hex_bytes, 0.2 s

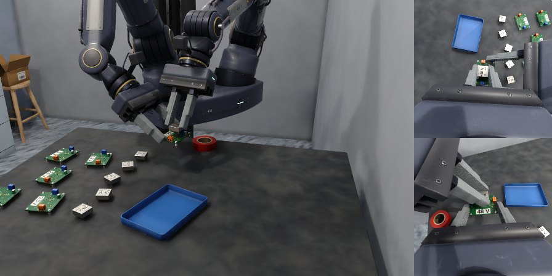R -84 300 762, 72 59 -36, -45 0 -89, 64. L -64 275 751, -25 83 -49, -90 -1 45, 24. Camera 396, 0 38 92, 100 0 0

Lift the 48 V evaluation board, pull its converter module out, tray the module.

7187FF8A880080080082D7AC7757B4800800800FFF
